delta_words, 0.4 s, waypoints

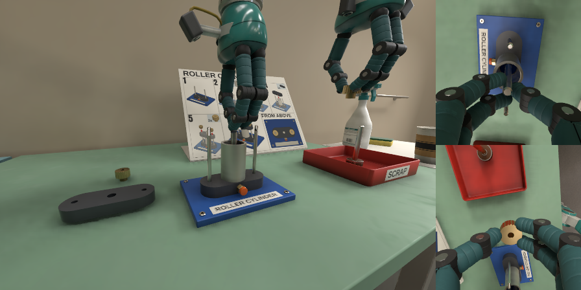R 237 -45 298, -1 100 1, 23 1 -97, 15, tips 0 -16 145, 12 16 146, -12 16 146. L 30 18 252, 0 100 0, -39 0 92, 0, tips 0 10 145, 12 -10 147, -12 -2 144. Base. Head 1 13. Camera 140, 0 22 98, 100 0 0

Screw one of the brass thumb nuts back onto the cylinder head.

R right 0 close 15t500518492i500485494m500485494 L up 1 open 11t500507500i500493500m500491500 B500500500
